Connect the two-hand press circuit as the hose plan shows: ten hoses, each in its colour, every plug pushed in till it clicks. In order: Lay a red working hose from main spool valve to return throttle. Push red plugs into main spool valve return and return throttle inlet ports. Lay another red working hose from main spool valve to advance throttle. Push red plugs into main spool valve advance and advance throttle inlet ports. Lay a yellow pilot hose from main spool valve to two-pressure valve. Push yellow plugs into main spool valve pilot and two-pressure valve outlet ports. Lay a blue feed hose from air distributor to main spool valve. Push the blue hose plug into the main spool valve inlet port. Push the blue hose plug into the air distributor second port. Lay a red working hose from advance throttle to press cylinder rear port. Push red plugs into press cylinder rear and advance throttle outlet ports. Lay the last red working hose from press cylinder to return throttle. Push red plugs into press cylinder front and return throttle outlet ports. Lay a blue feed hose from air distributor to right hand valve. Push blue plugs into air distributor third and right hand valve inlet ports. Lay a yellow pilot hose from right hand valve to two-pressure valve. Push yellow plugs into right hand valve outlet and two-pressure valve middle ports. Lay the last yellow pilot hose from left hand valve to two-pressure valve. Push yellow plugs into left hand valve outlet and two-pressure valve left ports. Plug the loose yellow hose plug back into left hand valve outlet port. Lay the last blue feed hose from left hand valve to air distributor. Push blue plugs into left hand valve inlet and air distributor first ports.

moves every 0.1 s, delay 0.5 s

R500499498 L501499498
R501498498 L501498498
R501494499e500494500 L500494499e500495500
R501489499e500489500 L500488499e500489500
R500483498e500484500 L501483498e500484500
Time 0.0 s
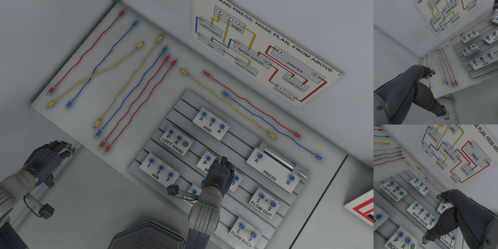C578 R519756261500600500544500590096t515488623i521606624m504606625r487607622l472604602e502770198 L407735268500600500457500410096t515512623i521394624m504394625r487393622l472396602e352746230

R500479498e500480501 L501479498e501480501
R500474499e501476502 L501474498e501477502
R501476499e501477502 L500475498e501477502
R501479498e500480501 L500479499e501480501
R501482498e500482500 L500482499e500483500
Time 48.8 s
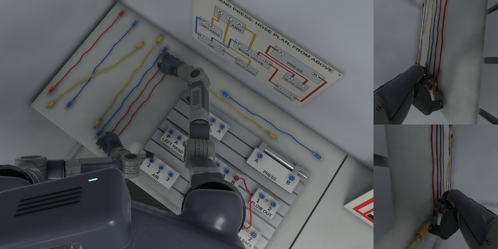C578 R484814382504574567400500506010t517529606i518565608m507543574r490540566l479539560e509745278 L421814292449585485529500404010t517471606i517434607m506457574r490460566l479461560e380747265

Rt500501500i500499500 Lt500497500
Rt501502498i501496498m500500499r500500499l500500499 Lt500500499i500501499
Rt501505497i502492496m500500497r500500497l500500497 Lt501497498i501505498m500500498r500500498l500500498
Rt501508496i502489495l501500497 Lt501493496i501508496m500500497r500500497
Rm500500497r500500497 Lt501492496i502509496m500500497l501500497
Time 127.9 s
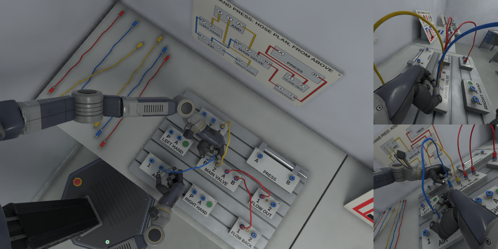C578 R481786269465541584593507535002t517534606i519557608m507545563r490543556l478541551e405750188 L521790279495573432400502510000t520462604i520450606m506456566r490459559l479460554e425733313

L498501499
Li500509494
hold
hold
hold
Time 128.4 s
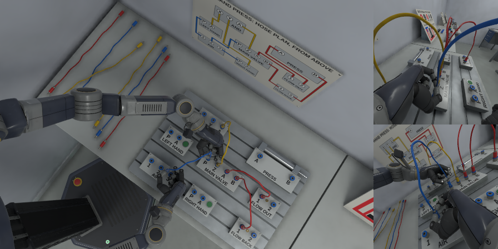C578 R482787270465541584593507535002t517534606i519557608m507545563r490543556l478541551e405749188 L520789279494574433400500510000t520461605i522449608m506455563r490458556l478459551e422734315

hold
hold
hold
L498505500
L498508500
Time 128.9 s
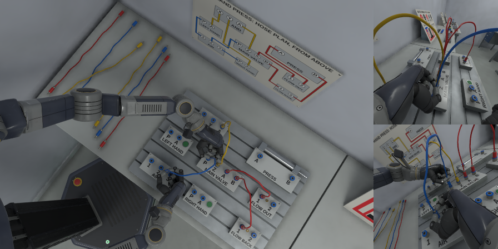C578 R482787270465541584593507535002t517534606i519557608m507545563r490543556l478541551e405749188 L520789279494573432400500510000t519461605i519449608m506455563r490457556l478458551e423734315

L498509499
L497511499
L497515499
L497517500
L497518502
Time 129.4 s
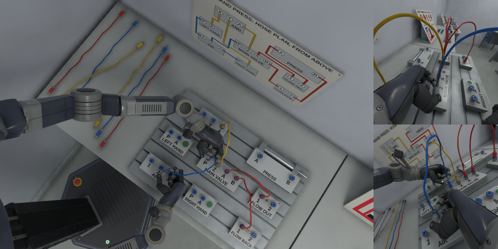C578 R481787270465541584593507535002t517534606i519557608m507545563r490543556l478541551e405749188 L520789279494573432400501510000t519461604i519449607m506455563r490457556l478458551e423734314

L498518503
L496518504i501508497
L494518504
L492518502
Rt501505498r499500501 L492517498
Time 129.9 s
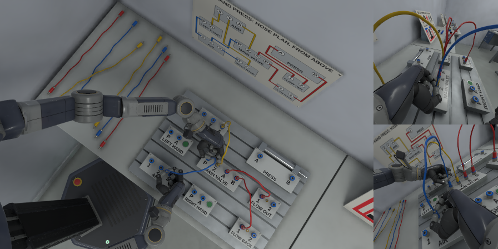C578 R481786269465541584593507535002t517534606i519557608m507545563r490543556l478541551e405749188 L521790279495573432400502510000t520461603i520450606m506455563r490457556l478458551e425733313

L493517496
L494517495
L496517496
L498517497
L500513499
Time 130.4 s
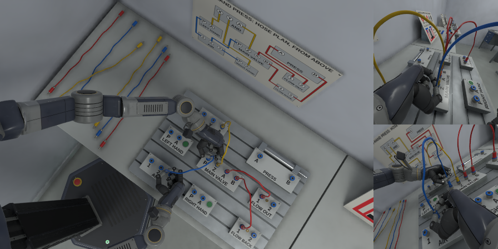C578 R481786269465541584593507535002t517534606i519557608m507545563r490543556l478541551e405750188 L521790279495573432400502509000t520461603i521450606m506455563r490457556l478458551e424733313

L500513501
L498513503501500502500i500507497
L496512504
L495505503
L494499501
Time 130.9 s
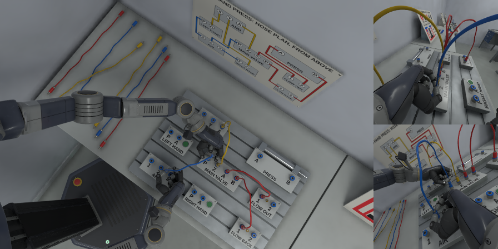C578 R481786270465541584593507535002t518534607i519557608m507545563r489543557l478541551e405750188 L521791278495573432400502510000t520461603i521450606m506455563r490457556l478458551e425733312

L495498500
hold
L497500499t500491496i502509494
hold
hold
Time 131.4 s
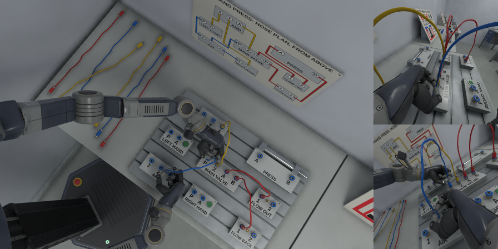C578 R481787269465541584593507535002t518534607i519557608m507545563r489543557l478541551e405750188 L521791279494574433400500510000t519462604i519450607m506455563r490457556l478458551e423734314

hold
hold
hold
Lt499496498i501503496m500500502r500501502l500501501
Lt498505501i499492499m500501504r500501504l501502505
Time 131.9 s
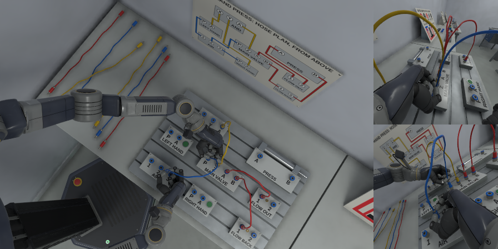C578 R482786270465541584593507535002t518534607i519557608m507545563r489543557l478541551e405749188 L520790279493574433400500510000t519461605i519449608m506455563r490457556l478458551e423734314

Lt498511503i498485500m500501509r500502508l501503506
Lt498513504i498485500m500501506r500501505l501502507
Lt499510502
Lt500503499i500497500m500500504r500500502
hold
Li500501500r500500502
Lr500500502
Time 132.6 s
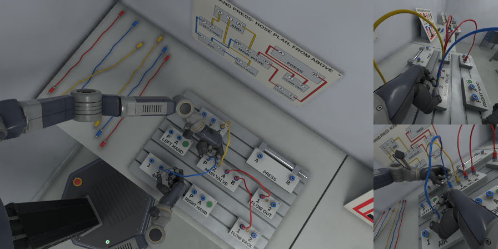C578 R482787270465541584593507535002t518534607i519557608m507545563r489543557l478541551e405749188 L520790279493574433400500510005t518468607i518439608m506457569r490459562l479461556e423734314

R500499500 L499498501
R503492501 L500496505
R507482502 L500493509
R509472505500501499500 L497490513
R510464509500502499500 L494487516
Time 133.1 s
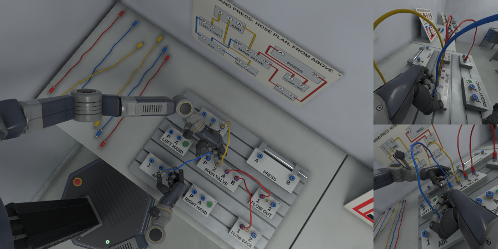C578 R482787270465541584593507535002t518534607i519557608m507545563r489543557l478541551e405749188 L520790279493574433400500510013t517473606i517433608m506457574r490459565l479461559e423734314

R509457513498506499500 L490485518e491499515
R509453515497511499500 L487483520
R509451515497513498500 L484482522500501500500
R509450515498514498500 L481481522499502501500
R509450515498515498500 L478481519499502502500
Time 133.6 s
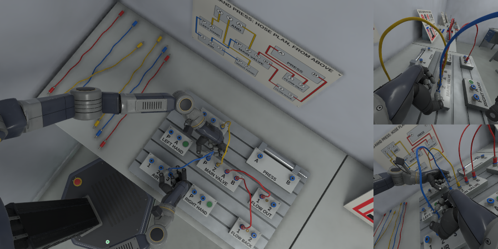C578 R485777271466542584594507534002t518534607i519557608m507545563r489543557l478541551e407750188 L519787284493574433400500510013t517473606i517433608m506457574r490459566l479461559e421734317

R510450515497515498500t501506497i501494497r500500499l500501500 L476482514500503503500
R510450515496515498500t501507497 L473483505500503503500
R508456513497515498500t501508496i501493496r500501499 L471485496500503503500
R499485505498515498500t501509495i501492495m500500499 L471489486499504503500
R488516497497515498500t501510495i501491495 L473494480499504502500e482509498
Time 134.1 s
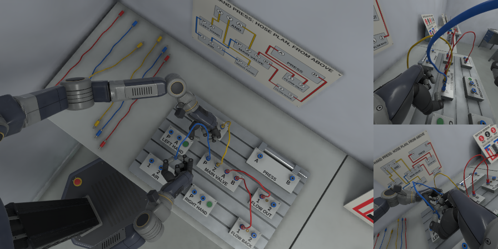C578 R491751280486547587599505513002t518534607i519557608m507545563r489543557l478541551e413752189 L511777296492573432401499511013t517473606i517433608m506457574r490459566l479461559e412735325

R482536491497515498500i502491495 L479505479500503502500
R481544488497515498500t501507497i501494497 L487517481500503503500
R481549488497514498500t501505498i501496498 L498526488499503503500
R482549489497514498500m500500501 L508530495499503502500
R483549489497515498500 L512529500500502502500
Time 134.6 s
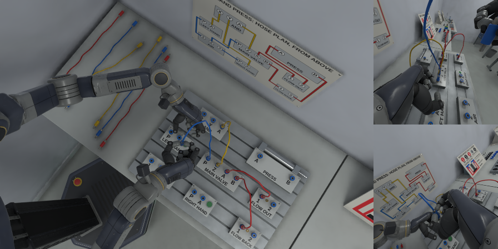C578 R495734286512552584599501485002t518534607i518557608m507545563r490543556l478542551e426754192 L496770295485573433402494516013t517473606i517433608m506457574r490459566l479461559e401740326

R483547488497515498500t500505497 L512526502
R482544489497514498500 L510522502500501500500
R484540491497514498500 L509518502
R489535492497512498500 L508516502
R492530494498508499500t500506497i500495497 L508514502
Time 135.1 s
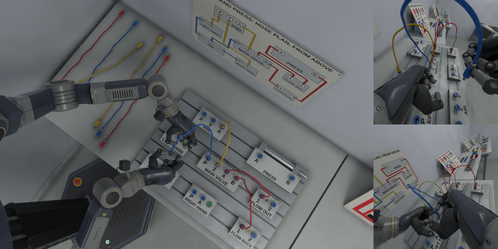C578 R486760280536556574591496458002t518534607i519557608m507545563r490543556l478542551e413751182 L494782288478571433403490522013t517473606i517433608m506457574r490459566l479461559e404740323

R495524496499504500500t500505498i500496498 L506512501
R498518498 L504508501
R499510498 L501504500
R499502499
hold
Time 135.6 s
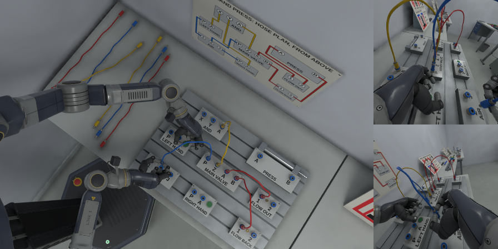C578 R478782274555558560578490438003t518534607i519557608m507545563r490543556l478542551e418752185 L500793290476571433403489523013t517473606i517433608m506457574r490459566l479461559e413737321

hold
hold
hold
hold
R498502498
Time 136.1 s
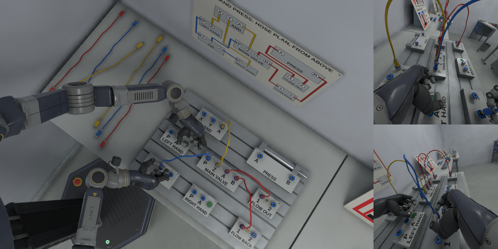C578 R478789274557558558576489436003t518534607i518557608m507545563r490543556l478542551e419753185 L501796290476571433403489523013t517473606i517433608m506457574r490459566l479461559e416736320

R498505497
R498507498
R498507499499500501500
R498504498495500505500
R498501496491500509500
R499500497493500507500
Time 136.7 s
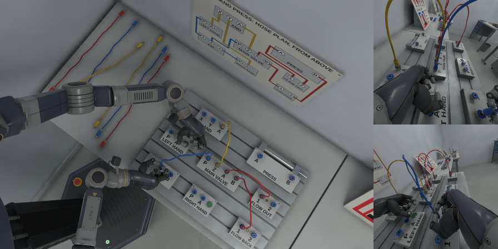C578 R477790273557558558576490436003t518534607i518557608m507545563r490543556l478542551e419753185 L501796290476571434403489523013t517473606i517433608m506457574r490459566l479461559e415736320

Rt500506497i501495498
hold
Rt500507497
Rt500508496i501494497
Rt500509495i501493496m500500499
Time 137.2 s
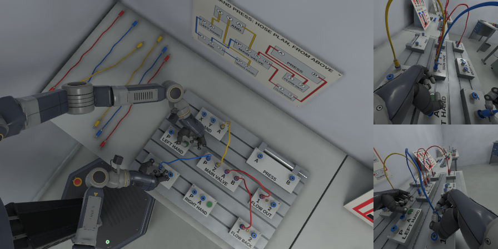C578 R477792272551568553577491437003t518534607i518557608m507545563r490543556l478542551e419753186 L501796290476571433403489523013t517473606i517433608m506457574r490459566l479461559e416736320

Rt500510495i502492496
Ri502491495
R499501499t500513493i502489494m500500501
R499502498t501520487i503482488r500499501l501499501
R499503498t502525483i504479484
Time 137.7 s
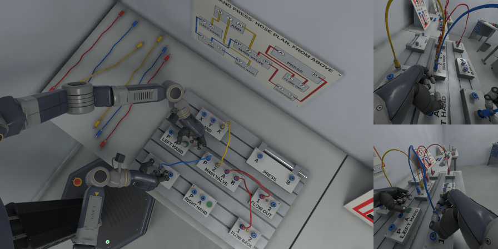C578 R477792272551569552577491437003t518534607i518557608m507545563r490543556l478542551e420753186 L501796290476571433403489523013t517473606i517433608m506457574r490459566l479461559e415736320

R498505499i505478484l501500500
R499506499t502526483m500500499r500501499
R499506499
R500506499t502525482
R499507498
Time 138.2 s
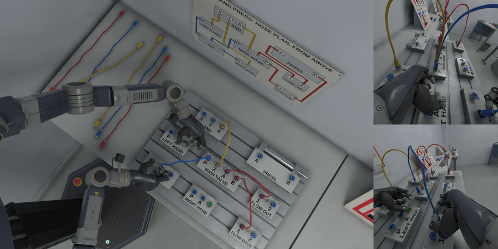C578 R476792272551568552577491437002t518534607i519557608m507545563r490543557l478541551e419753186 L501796290476571433403489523013t517473606i517433608m506457574r490459566l479461559e416736320

R499509498
R500509499
R500508499
hold
hold
